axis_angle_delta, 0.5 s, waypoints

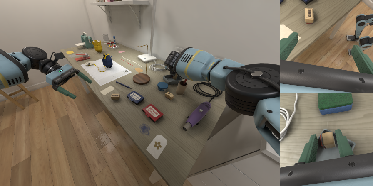R 841 -225 67, 64 -40 -65, -53 -85 0, 37. L 584 306 109, -14 -76 -64, -98 18 1, 110. Camera 245 4 403, 73 4 -68, 5 -100 0

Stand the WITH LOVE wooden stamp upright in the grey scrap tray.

right position: -9.2 0.6 12.7; rotation: 0.37 0.36 -0.86 29.3; gripper: 4.8
left position: 0.0 0.0 0.0
